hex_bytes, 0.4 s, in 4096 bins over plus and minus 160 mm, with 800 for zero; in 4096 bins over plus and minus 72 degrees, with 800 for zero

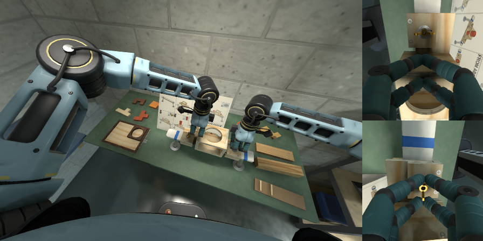R 246 497 246, -1 99 -12, -24 -12 -96, 0, tips 19 -4 131, 19 10 130, -19 7 130, -19 -7 131. L 75 452 298, 0 100 0, 32 0 95, 0, tips 19 5 129, 19 -6 128, -19 -5 127, -19 6 127. Base. Camera 696, 0 78 62, 100 0 0

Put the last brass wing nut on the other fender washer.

801801825800800800FFF8038277F18007B77DB8007B77DA80084C7D8800800800800800800FFF80190B89E8006949088006988F68009658F6800800800
